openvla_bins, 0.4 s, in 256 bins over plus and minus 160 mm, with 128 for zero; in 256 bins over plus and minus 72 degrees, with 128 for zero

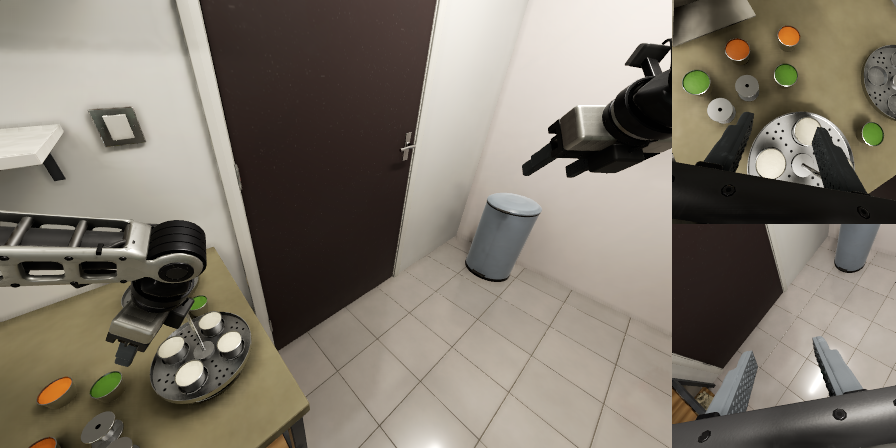R 353 -91 406, 8 23 97, 99 6 -10, 57. L -312 180 398, -56 70 44, 0 -53 85, 60. Base. Camera 542, 0 -85 -53

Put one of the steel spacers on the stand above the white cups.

128 128 128 128 128 128 132 113 199 113 129 123 121 140 128 128 128
